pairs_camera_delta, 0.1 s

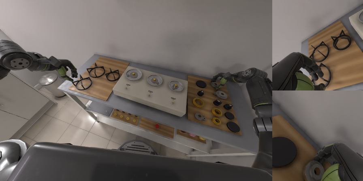R 595 -46 682, -1 59 81, 13 -80 59, 53, tips 15 11 125, 24 79 126, 6 79 125, -10 40 66, -22 39 60. L -339 -69 483, 0 59 80, -10 80 -59, 13, tips 15 -33 124, 24 -61 125, 6 -61 125, -10 -40 66, -21 -39 59. Base. Camera 543, 0 -60 -80

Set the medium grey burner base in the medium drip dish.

R: position x=+0 y=+1 z=+2 grip=-18 thumb thumb_x=+2 thumb_y=+24 thumb_z=-4 index index_x=-1 index_y=-10 index_z=-1 middle middle_x=+0 middle_y=-9 middle_z=-2 ring ring_x=+0 ring_y=+0 ring_z=-3 little little_x=+1 little_y=+0 little_z=-3 | L: position x=+0 y=+0 z=+0 thumb thumb_x=+0 thumb_y=+0 thumb_z=+0 index index_x=+0 index_y=+0 index_z=+0 middle middle_x=+0 middle_y=+0 middle_z=+0 ring ring_x=+0 ring_y=+0 ring_z=-1 little little_x=+1 little_y=+0 little_z=+0 | base forward=+0 left=+0 turn_left=+0.0
